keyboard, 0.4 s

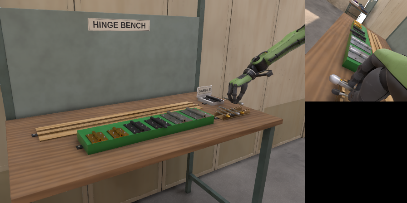R 414 341 1147, -15 98 -8, -92 -17 -34, 3, tips 15 36 124, 24 54 126, 6 55 125, -11 43 56. Base. Camera 431, 1 29 96, 100 -2 0

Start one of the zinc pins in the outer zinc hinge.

> a5 f3 s38 e7 j5 x3
